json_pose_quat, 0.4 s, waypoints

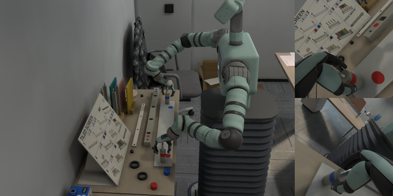R 362 -278 80, 0 1 -100, -96 26 0, 43, tips 12 12 104, 18 67 105, 4 67 105. L 356 291 74, -1 -1 -100, -100 1 1, 43, tips 13 -11 104, 18 -67 106, 4 -67 105. Base. Camera 246 1645 1146, 11 -86 -49, -99 -10 -4
{"right": {"position": [0.362, -0.278, 0.080], "rotation": [0.004, -0.607, 0.794, 0.004], "gripper": 0.043, "thumb": [0.012, 0.012, 0.104], "index": [0.018, 0.067, 0.105], "middle": [0.004, 0.067, 0.105]}, "left": {"position": [0.356, 0.291, 0.074], "rotation": [0.005, 0.705, -0.710, 0.001], "gripper": 0.043, "thumb": [0.013, -0.011, 0.104], "index": [0.018, -0.067, 0.106], "middle": [0.004, -0.067, 0.105]}, "base": [0.000, 0.000, 0.000]}

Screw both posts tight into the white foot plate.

{"right": {"position": [0.363, -0.278, 0.079], "rotation": [0.003, -0.816, 0.578, 0.001]}, "left": {"position": [0.357, 0.293, 0.075], "rotation": [0.000, 0.885, -0.466, 0.000], "thumb": [0.013, -0.012, 0.104]}}
